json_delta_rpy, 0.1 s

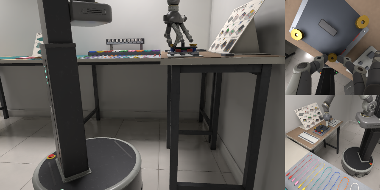R 532 -100 914, 0 0 -100, -8 -100 0, 24, tips 0 -26 176, 30 124 158, 0 22 178, -30 123 158. Base. Camera -258 -996 909, 52 82 -26, 84 -54 -2

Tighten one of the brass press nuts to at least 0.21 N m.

{"arm": {"position": {"x": 0.1, "y": 0.6, "z": -0.1}, "rotation": {"roll": -0.1, "pitch": 0.2, "yaw": -5.6}, "grip": 0.05, "thumb": {"thumb_x": 0.0, "thumb_y": 3.5, "thumb_z": -1.3}, "index": {"index_x": 0.0, "index_y": -2.5, "index_z": 1.5}, "middle": {"middle_x": 0.0, "middle_y": -4.0, "middle_z": -2.3}, "ring": {"ring_x": 0.0, "ring_y": -2.4, "ring_z": 1.3}}}
